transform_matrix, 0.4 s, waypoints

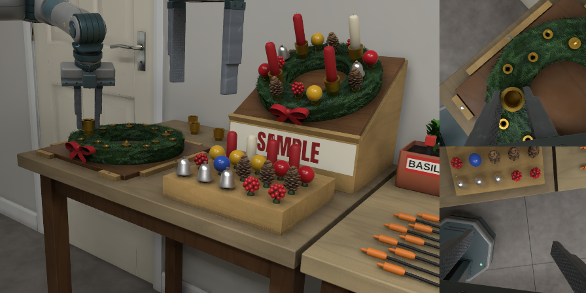R 456 -394 268, 0 0 -100, 0 -100 0, 128. L 498 176 82, 8 28 -96, 96 -28 0, 35. Base. Camera 37 -976 358, 60 76 -26, 79 -61 4
right matrix: 1.000 0.000 -0.002 0.456 0.000 -1.000 0.002 -0.394 -0.002 -0.002 -1.000 0.268; gripper: 0.128
left matrix: 0.273 0.959 0.080 0.498 0.918 -0.285 0.277 0.176 0.288 -0.002 -0.958 0.082; gripper: 0.035
base: 0.000 0.000 0.000

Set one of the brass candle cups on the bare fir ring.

right matrix: 1.000 0.000 -0.002 0.456 0.000 -1.000 0.001 -0.394 -0.002 -0.001 -1.000 0.269
left matrix: 0.273 0.959 0.080 0.498 0.919 -0.284 0.274 0.176 0.286 -0.001 -0.958 0.080; gripper: 0.046
